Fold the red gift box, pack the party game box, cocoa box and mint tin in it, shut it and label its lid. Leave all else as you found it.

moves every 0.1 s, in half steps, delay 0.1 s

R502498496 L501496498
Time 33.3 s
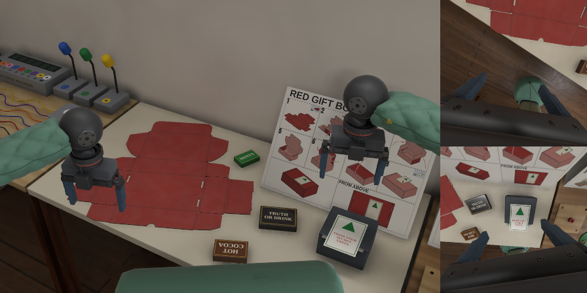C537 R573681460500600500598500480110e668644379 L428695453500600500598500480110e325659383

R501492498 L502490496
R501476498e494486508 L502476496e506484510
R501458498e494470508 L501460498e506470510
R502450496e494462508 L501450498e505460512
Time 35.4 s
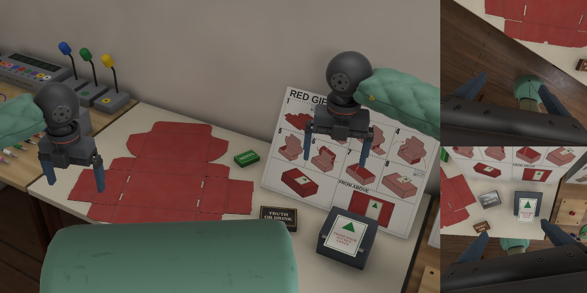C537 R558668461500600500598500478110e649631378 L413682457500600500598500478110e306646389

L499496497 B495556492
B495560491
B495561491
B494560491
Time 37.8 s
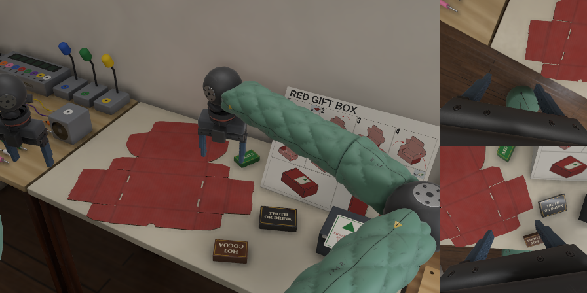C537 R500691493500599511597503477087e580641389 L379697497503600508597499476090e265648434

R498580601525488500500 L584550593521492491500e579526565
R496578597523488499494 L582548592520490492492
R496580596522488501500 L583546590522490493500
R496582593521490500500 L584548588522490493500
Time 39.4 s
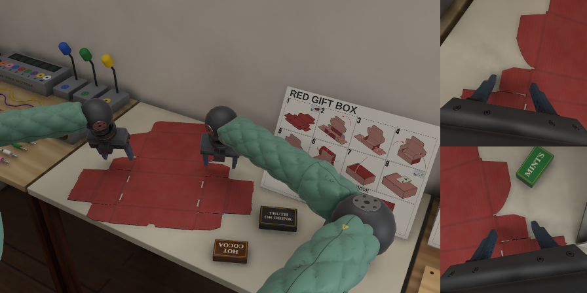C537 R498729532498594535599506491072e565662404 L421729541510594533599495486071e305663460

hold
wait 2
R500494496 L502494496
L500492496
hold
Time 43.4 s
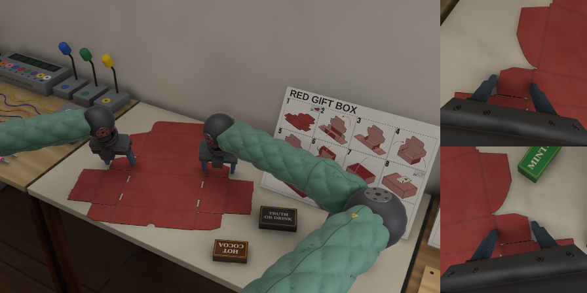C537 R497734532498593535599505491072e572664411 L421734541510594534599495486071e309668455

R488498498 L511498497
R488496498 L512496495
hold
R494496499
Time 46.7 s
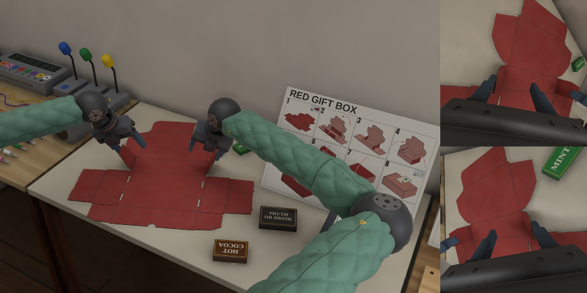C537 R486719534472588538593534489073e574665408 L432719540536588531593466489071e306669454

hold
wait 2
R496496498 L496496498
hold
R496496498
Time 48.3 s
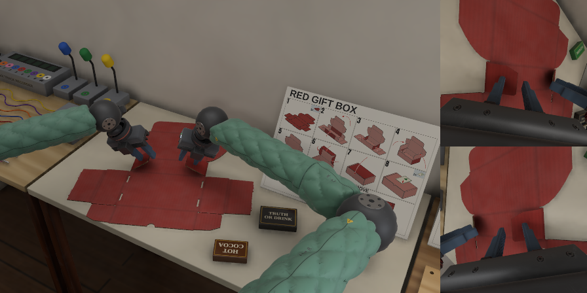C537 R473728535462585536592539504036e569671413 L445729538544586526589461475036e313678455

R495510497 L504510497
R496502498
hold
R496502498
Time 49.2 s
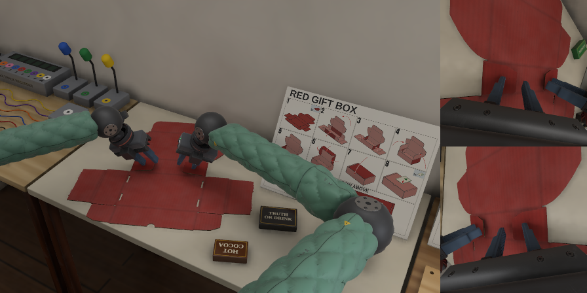C537 R473729535467588536594534501036e568668414 L445729538540587527591466476036e315673456

R550446486497512467500 L445446498504486534500
R543450453499508477500 L445450464504492522500e484456500
R521454418498502490509 L456454425502496510509e456470488
R518468394498502495500 L458468400500498504500e444484481
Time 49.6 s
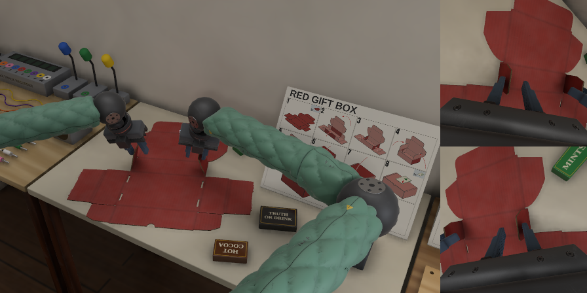C537 R481719529486592536598517495036e573658411 L435719534521592532597484482036e310663456

R521486389498502495518 L454486396499498506518
R529502391499502493500 L447504399499498506500
R532516394498502492509e544502447 L444516402499498506509
R533528393498504492500e543500446 L445528400499498506500
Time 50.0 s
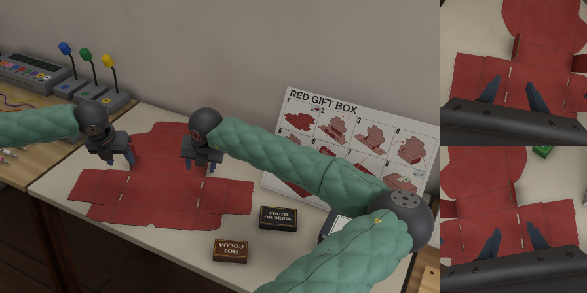C537 R486717506491593536599513493063e584658398 L426717514517593533598487484063e296662450

R526534396497504494509 L450536403500498509509
R520550399497502494500 L457554407500498509500
R514558414499502493500 L466558419499498506500e474528481
R507544445 L478544447498498504500
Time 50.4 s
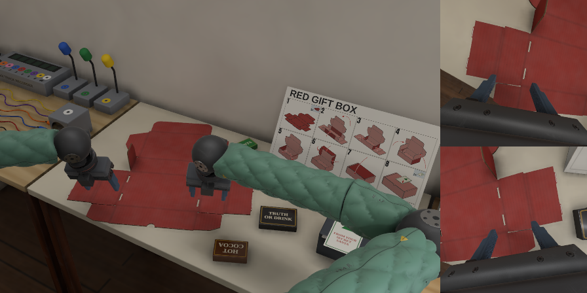C537 R491724488496594535599508491072e590658389 L417724497512593534599492485072e288664446

L491516479
R497498496498500499500
hold
hold
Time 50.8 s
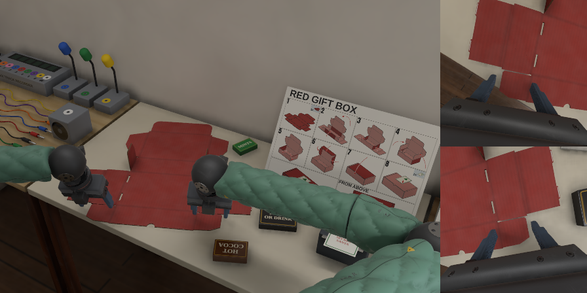C537 R492730481498594535599506490072e592661386 L414730490510594533599494486072e286666444

R495510497 L504508497
R492522498 L509520496
R494524499 L506524497
R496514500 L504514497
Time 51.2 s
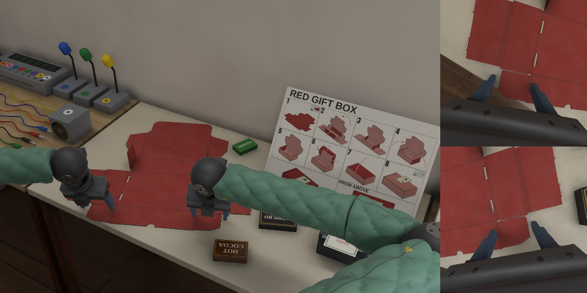C537 R491732481498594535599506490072e592662386 L415732490510594533599494486072e287667444

R492504498 L504504497502500501500
R488496498 L509498496
R489496499 L508496498
R493496501 L503496499
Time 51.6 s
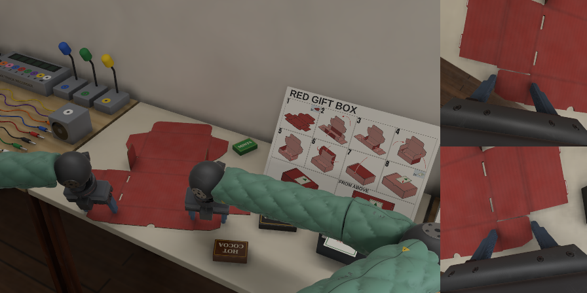C537 R490734481498594535599506490073e591663387 L417734490510594534599495486073e288669445

hold
R494494499
R495488497 L502488496
R494480499 L504480497
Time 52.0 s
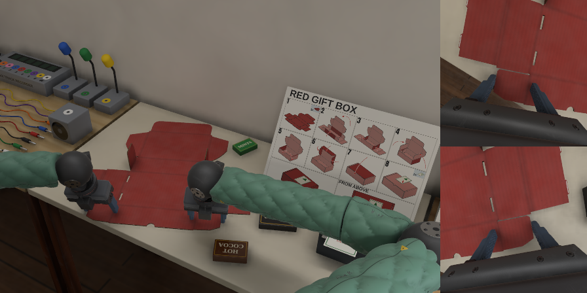C537 R490734481499594535599505490073e591663388 L417734490509594534599495486073e289668445

R492470498 L506470497
R489464499 L508466498
R487462500 L511462497e513484509
R488466501 L509466496
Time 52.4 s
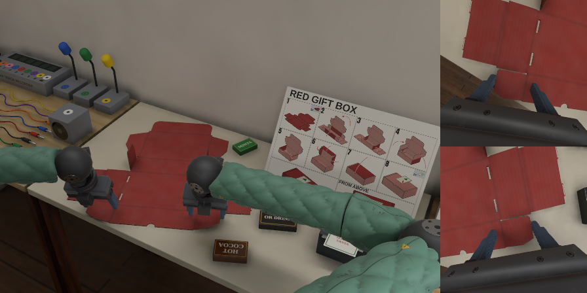C537 R489730481499594535599505490073e591661388 L417729490509594534599495486073e289667446

R505482498 L492482498
R523504494 L475504500
R521532495499502502500 L477534501499498497500
R505548498499504502500 L491550500499496497500
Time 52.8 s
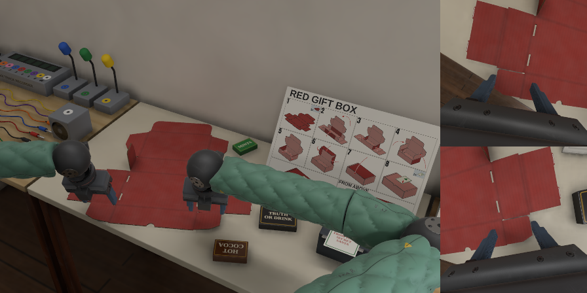C537 R491727481498594535599506490072e592661386 L415727490510594534599495486072e287666445

R488540501e484516521 L505542498500496500500
R483516502 L514516499
R487498500
R493494496502500501500 L505494496499500497500
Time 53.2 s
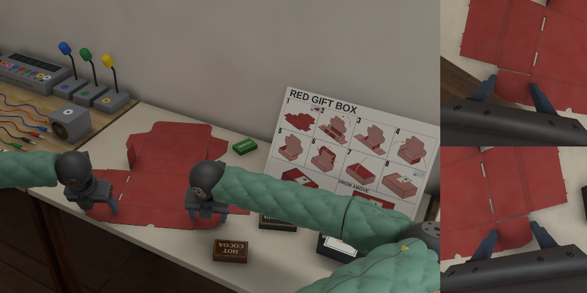C537 R490734482498594534599506488073e591662388 L417734490509594534599495489074e289669445

R490478497502500513500 L506478497499500486500e488500493
R487462500504500527500 L511462497498500474500
R478446499503500536496 L518446496497500464496
R468442501505498537500 L529442493496502461500
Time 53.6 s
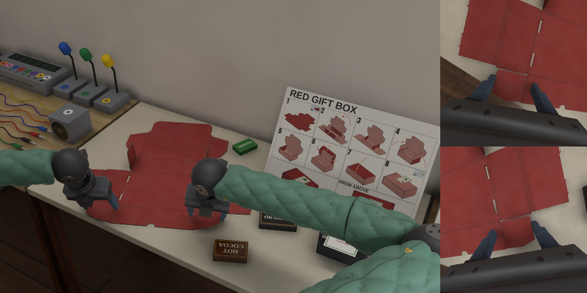C537 R489730482489593536598517488074e594662383 L418730490519593533598484489074e284669442

R451442503505498530500 L542444493496502469500
R450454505503500520500 L548454494499500481500
R464470503 L534468496500500491500
R484486500500500504500 L514486496500500496500
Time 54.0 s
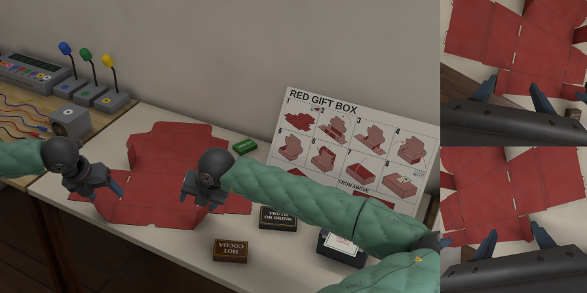C537 R481720483473588538594534489070e594662383 L426720489535589531594467489070e285670442

hold
R497496496500500500503
hold
hold
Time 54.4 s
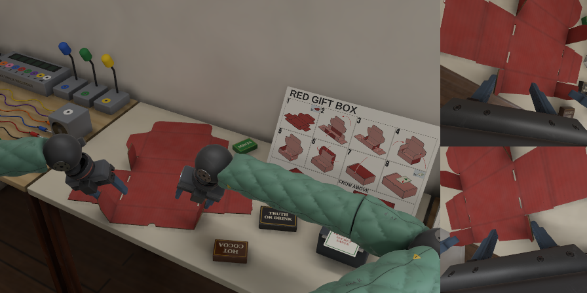C537 R480719483472588538593534489073e594662383 L427719489536588531593466489070e284670442

hold
R486502497502488496463 L510502494503512504466e513496509
R473506495504476493500 L524508490505524507500
R451516499504478497500 L545518488504520502500
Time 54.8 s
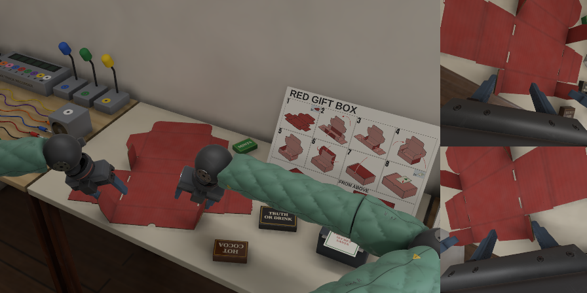C537 R479720483472588537594534491073e593662384 L427719489536588530593467487070e285669443

R440526502503490504500 L558530488501512494500
R444536502501494512500 L551538493500506487500
R461540502501494514500e488528514 L534540496500506484500
R478534499502496513500 L516534495e506532497
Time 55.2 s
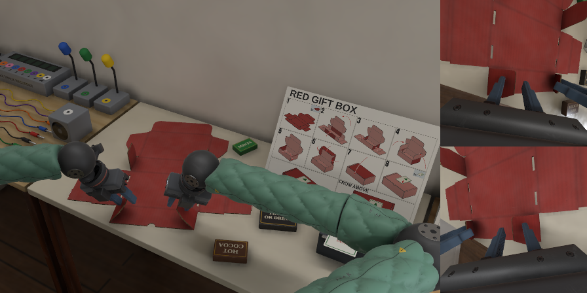C537 R469726483465587535593537503036e589667390 L438726487542587527590464476036e291676445

R488522498 L507522495e506514501
R495510497 L502510496e508510502
L499504497e506510501
R498502499 L499502497498500499500
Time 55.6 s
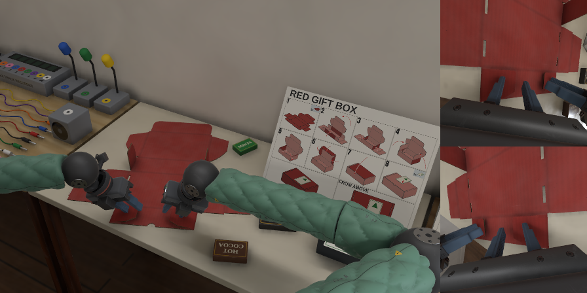C537 R466730483461585536591540504036e589668389 L440730487545585527589461475036e292678445

hold
hold
R498498499499500497500 L498496499500498500500
R504480497498504487500 L493478501501494512500
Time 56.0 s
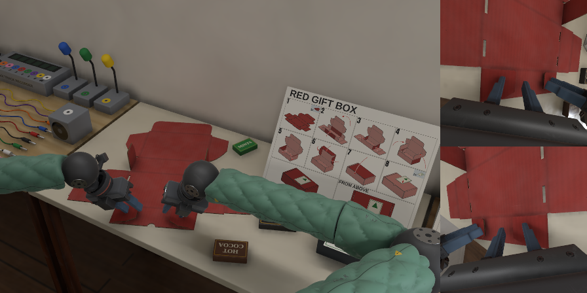C537 R467731483461585536592540504036e589668390 L440731487545585526589461475036e292678445

R514460499497510476500 L483458502503490524500
R536448497497512467500 L464448503504488531500
R548452494497512467500 L448452504503488533500e517442518
R537466495499508477500 L456468501501492523500e508456511
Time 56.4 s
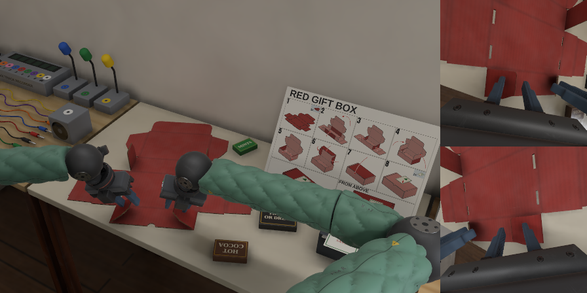C537 R470725483476590536596527499036e587663393 L437725487532590530594474480036e295671448

R515486497498504490500 Le506484506
hold
R498498499
hold
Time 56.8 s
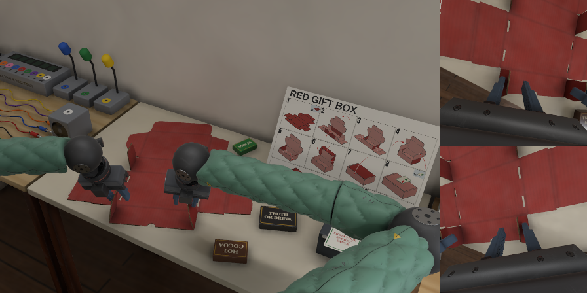C537 R475721483486593535598517495036e587659393 L431721488521593531597484483036e296665449

hold
R511514497519506490496 L498472478495490493500
R524530497537510477492 L502452462489478483500
R531538494546512473500 L512456461481466472500
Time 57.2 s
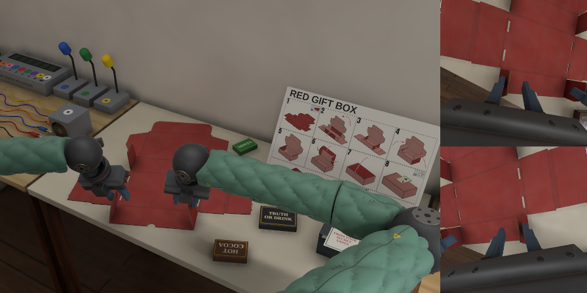C537 R476722483489591539599515494036e588660393 L431720487522593531597482485036e295665449

R528532495545512474484 L524476472476458464500
R518522496529508484500 L532496487473452461500e502550492
R504506500513502493488 L536504497473452461500e500554491
L537508499473452461500e501560489
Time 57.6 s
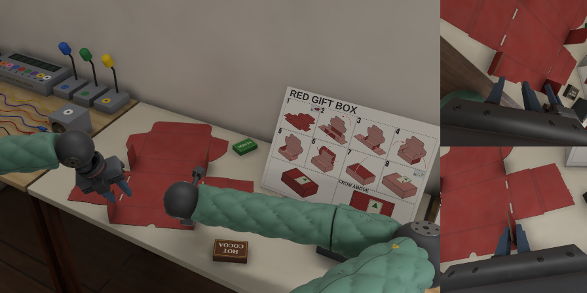C537 R482729482507577564599500488004e588666391 L437714481537590524588458521036e292673447

R498496499497500501500 L537508499473452461500e502564488
R500494504477500501500 L536508501474452459500
R500488509455500503500 L536508501474452459500
R500488513443500506500 L535510503474452459500
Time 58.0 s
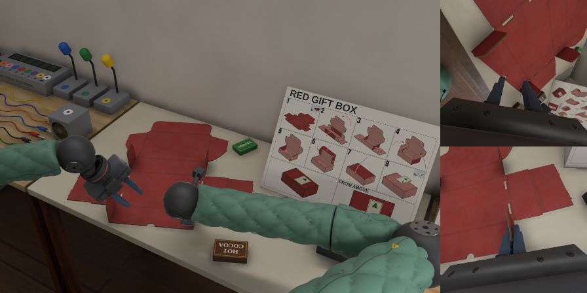C537 R482729483507582556599500489002e587663393 L444716481553582523561445557036e293686443

R499488515440502506500 L535510503474452459497
R500490513438502505500 L534508505474452459500
R499492515438500505500 L532506504475454462500e517574477
R500496516440500506500 L519502503484470475500
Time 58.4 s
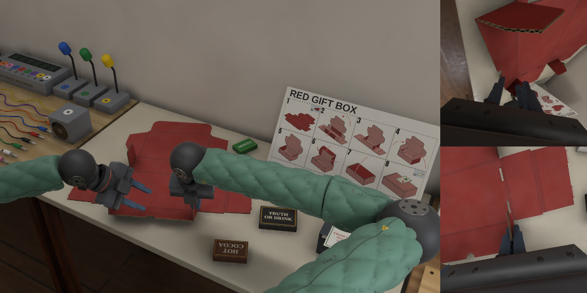C537 R482727486503597523599500489002e583659400 L451719482564571527526446580033e294698440

R500496516440500506500
R500500516438500505500e436506565
R499500515444500504500e431512565 L503500499
R499502511465500502500 L523520508
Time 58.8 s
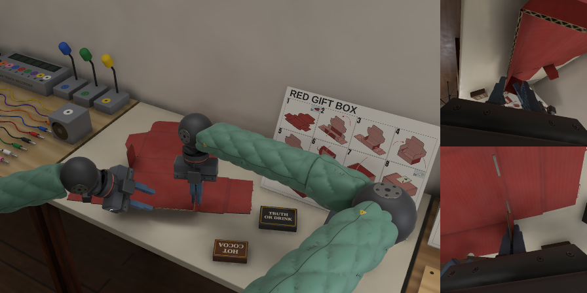C537 R483726489498598481599500489002e573658411 L454719483568567531510450586033e295704438

L543538516500500500491
L546544516
R502500496500500500500 L532528513502500501477
L514512508
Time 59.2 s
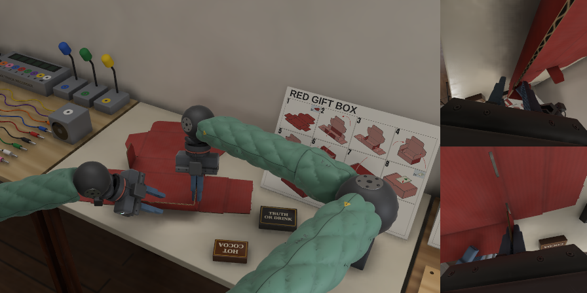C537 R483726491496594467599500489002e568659415 L460726486568567530510451586028e302708439

hold
hold
L496496498500500500490
hold
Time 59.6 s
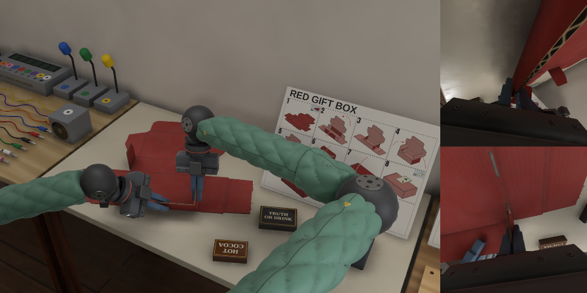C537 R483726491496594467599500489002e568659415 L462728487568567531510450586010e304709439

R499500497 L498498499
hold
hold
R499500497501500498522
hold
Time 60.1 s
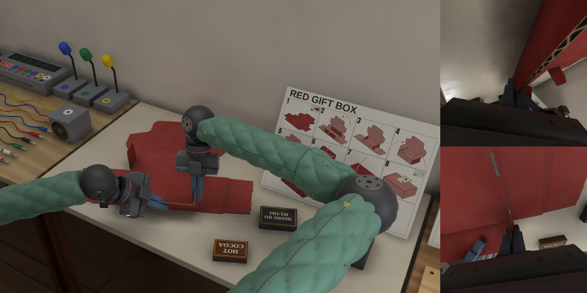C537 R483726491496594466599500489002e568659415 L462728487568566531510449586003e304709439

hold
R499498497502500501500 L499498497
R499484502
R499462511
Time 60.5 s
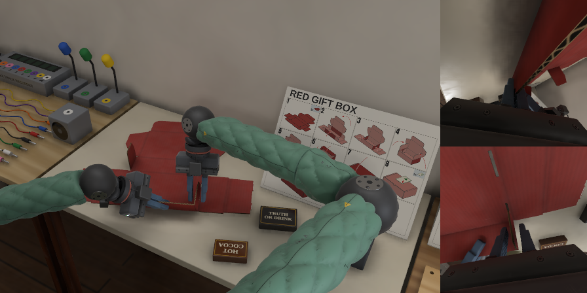C537 R483727491496594466599500489024e568659415 L462728487568566531510449586003e304709439

R500444518 L500496500488500501500
R501440519 L500494504471500503500e516480520
R502448526502514496507 L500492509457500504500
R502464539505536491500 L499494511452500504500
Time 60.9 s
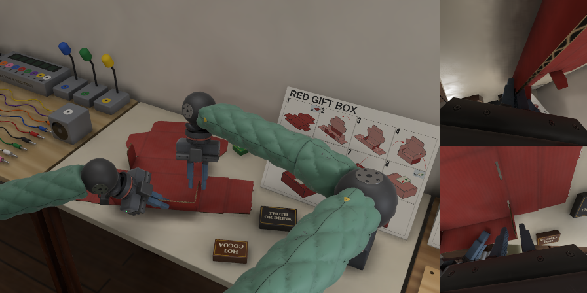C537 R483715495495594467599500485024e567655416 L463727488567572520511464593003e306706442

R500476550507554488515e474484523 L501494512454500505500
R501480553508562486500 L501496512452500504500
R503480554509562487507 L501498507464500503500
R503482554509562487500 L498498504481500501500
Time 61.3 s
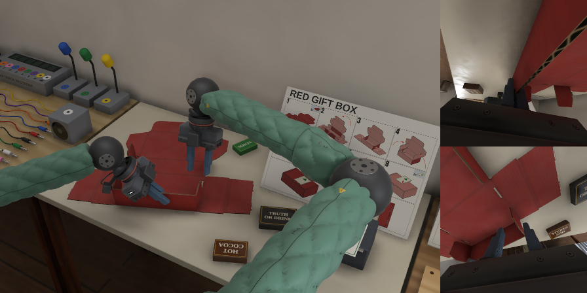C537 R484712505492596472588493452046e565651418 L463726490565576499511492599003e311703445

R502484556510562485507
R503488554508560486500
R505494555508560486508
R505500555509562487500
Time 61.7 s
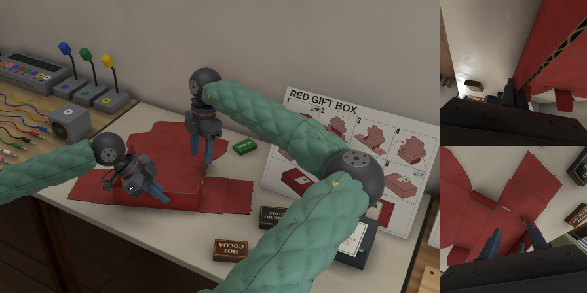C537 R485710518492598482554489416061e561649422 L463726491564577496512496599003e312703446

R505508555510564485507e463500526
R507514551510562485500e459496530
R504518552509562487508e456502531 Le507498504
R505520550509560487500
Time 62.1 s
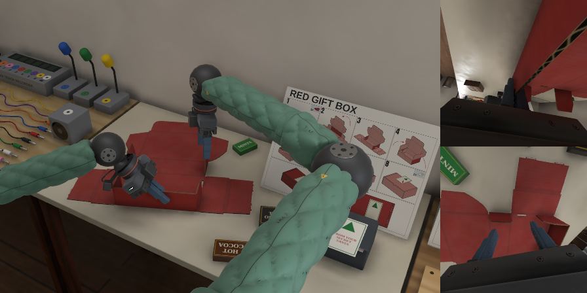C537 R487713529496600491511492401076e555647426 L463726491564576496512496599003e312703446

R505534537507548490500
R500560513504526493500
R500568496
R499552488
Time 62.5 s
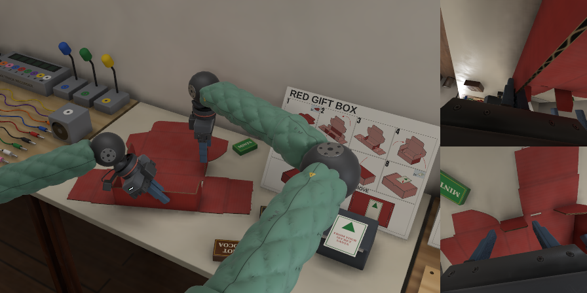C537 R487722534500600494488494401076e552649428 L463726491564576496512496599003e312702446

R499524486
R495492479
R495470475
R495464470
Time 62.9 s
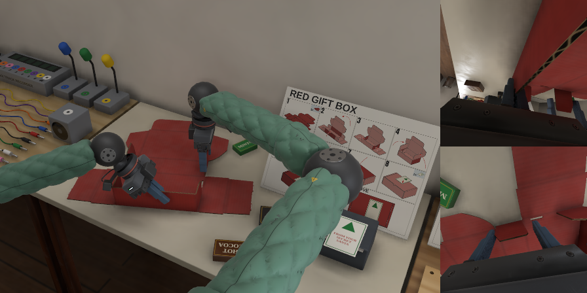C537 R487726531500600495488495401077e553652427 L463726491564576495512496599003e312702446

R495464463
R494466456
R495470450
R493476442 L501498503502496501500
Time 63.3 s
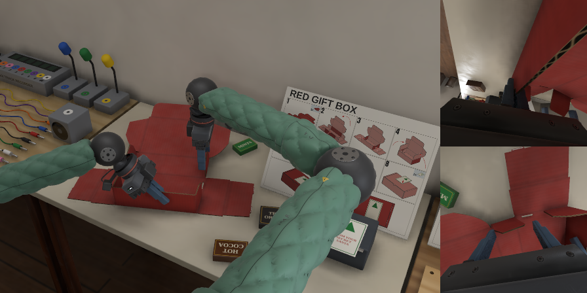C537 R487719525500600496488496401078e558649424 L463726490564576494513497599003e312702446

R493486437
R491496436
R492506434e520508484
R491518432e517510484 Le509506500
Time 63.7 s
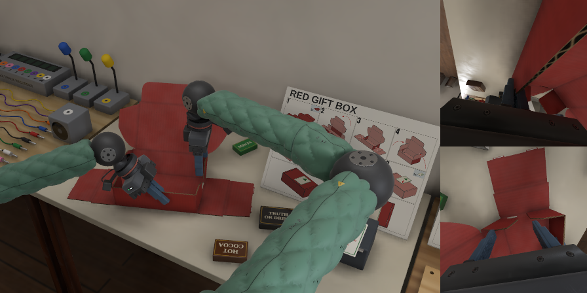C537 R485716514500600496488496401077e565647419 L463726490564576494513497599003e312702446

R493522444497500501500
R496522469503500499500
R498514490504500500500
hold
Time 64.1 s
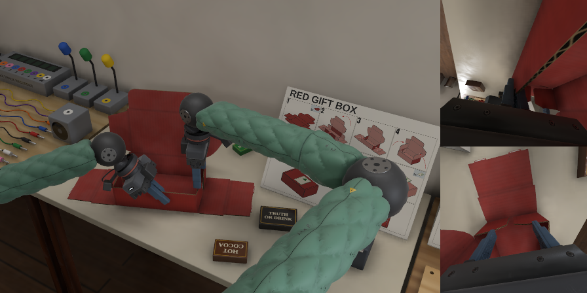C537 R484718505500600499488499401076e570647414 L463726490564577494513497599003e312703446

hold
hold
L497498501500498500521
hold
hold
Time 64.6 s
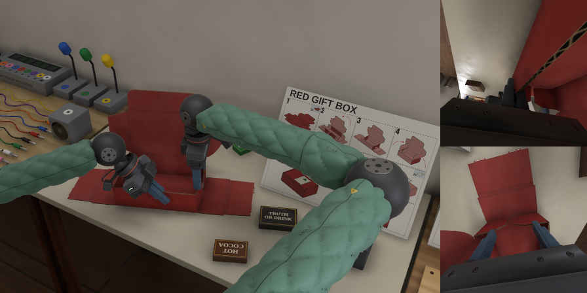C537 R484719505500600500488500401076e570647413 L463727490564577494512497599021e312703446

hold
R499506497498500499494 L482478500
L453444502
R496506498497500501488 L438430505508508506500
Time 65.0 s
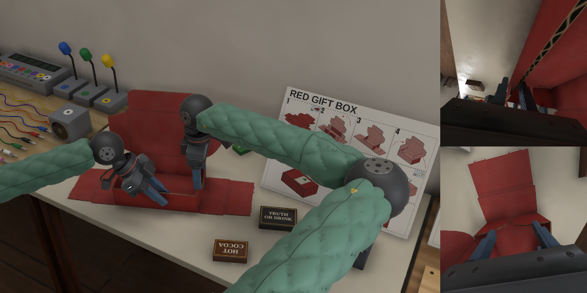C537 R484719505501600499488500401070e570647414 L459722491564577495512497599024e309701446

L441442509519522515500
L458466514530538525503
L465484522536546531500
L468494526538550534504e521438529
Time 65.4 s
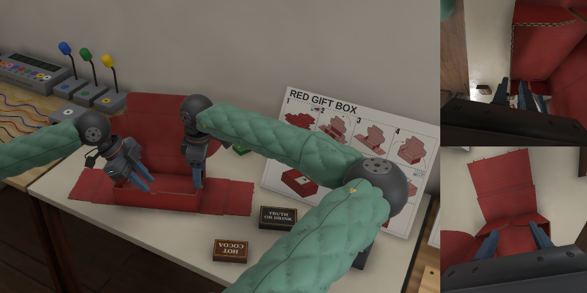C537 R484719505500600499488499401064e570648414 L450715494554584496531484594025e306693448

L467498528540548535500
L467496532541550533500
L468496530541550533500
L468496530540550535503
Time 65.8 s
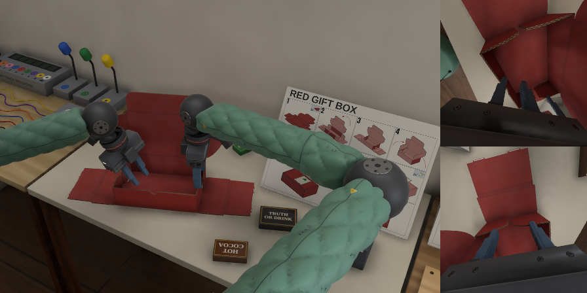C537 R484719505500600499488499401064e570648414 L444715500533594507566472570028e308680452

L471496530540548535500
L471498530539548532500e506456510
L468498530539550532500
L468496530539548532500
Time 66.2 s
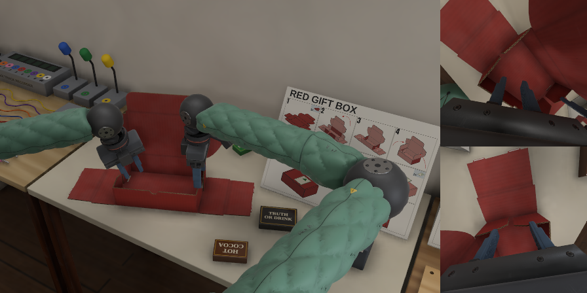C537 R484719505500600499488499401064e570648414 L438715507516595526590475535031e309670454

L470498531541550533500
L467500532538546531503
L461500538534542530500e484474496
L466518534525530520500e487490495
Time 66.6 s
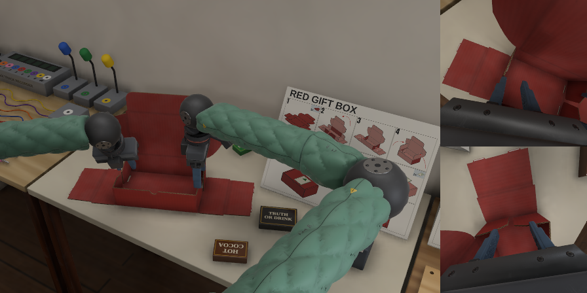C537 R484719505500600499488499401064e570648414 L432715514508588548600493497031e306663454

L482546517513514509500e499522497
L495568502504504502494e507538499
L499564497
L498542499500500500476
